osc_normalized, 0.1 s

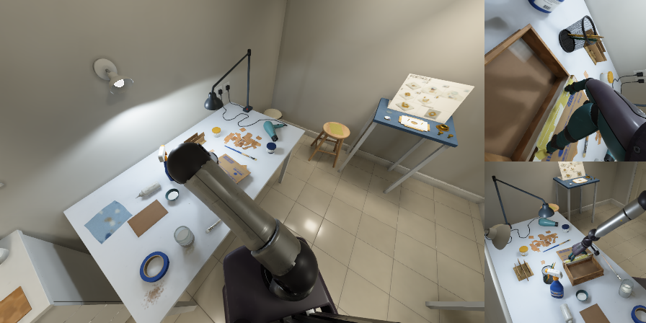R 614 165 87, 2 -41 -91, 86 48 -19, 96, tips 15 -13 123, 24 105 124, 8 108 125, -10 40 66, -22 39 59. Base. Camera 19 139 849, 64 -14 -76, -21 -98 0

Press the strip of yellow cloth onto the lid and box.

[-0.001, 0.000, -0.033, 0.000, 0.000, 0.000, -1.00, 0.000, 0.000, 0.000, 0.000, 0.000, 0.000, 0.000, 0.000, 0.000, 0.000, 0.000, 0.000, 0.000, 0.000, 0.000, 0.000, 0.000, 0.000]
